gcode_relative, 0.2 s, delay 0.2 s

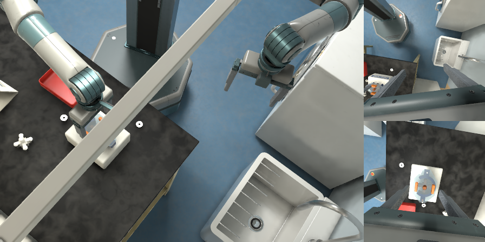R 687 75 165, -1 0 -100, 95 -32 -1, 100. L 503 489 335, 1 0 -100, 0 100 0, 128. Camera 1070 331 1282, -40 0 -92, -30 94 13

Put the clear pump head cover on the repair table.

T1 G91 G1 X0.4 Y0.2 Z-3.7 A0.0 B0.0 C-0.3 S99.9
